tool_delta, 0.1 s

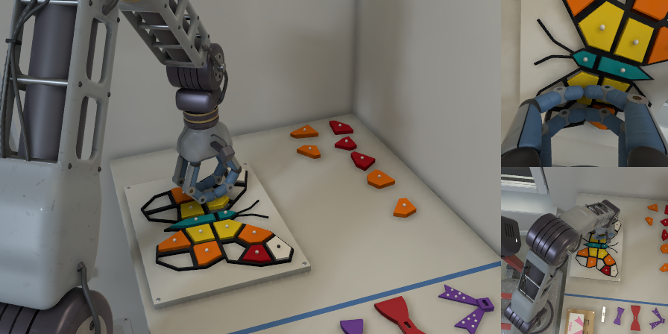R -107 638 948, 0 100 0, -82 0 -57, 0, tips 18 -8 130, 18 7 131, -18 5 130, -18 -7 130. Base. Camera 1468, -3 52 85, 100 5 0

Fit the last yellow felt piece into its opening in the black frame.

R500500508t500503498i500494497m500496498r500505498
